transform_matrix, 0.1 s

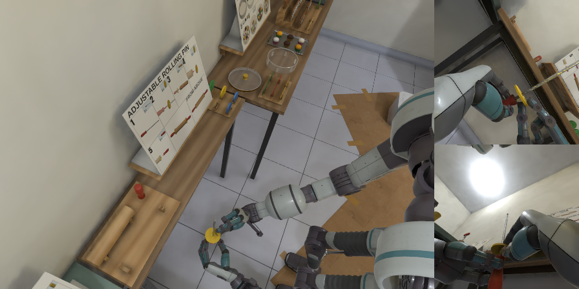R 516 122 690, 51 85 11, 3 -15 99, 0, tips 22 47 154, 25 71 155, 9 56 79. L 528 158 647, 57 -82 2, -82 -57 1, 18, tips 22 -38 153, 29 -74 155, 6 -77 155. Base. Camera 447 449 1804, 19 -52 -83, -91 -42 6
right matrix: -0.857 0.030 0.515 0.516 0.506 -0.148 0.850 0.122 0.101 0.989 0.112 0.690; gripper: 0.000; thumb: 0.022 0.047 0.154; index: 0.025 0.071 0.155; middle: 0.009 0.056 0.079
left matrix: -0.002 -0.822 0.569 0.528 0.025 -0.569 -0.822 0.158 1.000 0.013 0.022 0.647; gripper: 0.018; thumb: 0.022 -0.038 0.153; index: 0.029 -0.074 0.155; middle: 0.006 -0.077 0.155
base: 0.000 0.000 0.000

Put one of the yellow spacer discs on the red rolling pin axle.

right matrix: -0.857 0.030 0.515 0.515 0.505 -0.148 0.850 0.120 0.102 0.988 0.112 0.692; thumb: 0.022 0.046 0.154; index: 0.025 0.072 0.155
left matrix: -0.002 -0.822 0.569 0.528 0.025 -0.569 -0.822 0.159 1.000 0.012 0.021 0.647; gripper: 0.003; thumb: 0.025 -0.064 0.144; index: 0.029 -0.058 0.149; middle: 0.006 -0.069 0.151
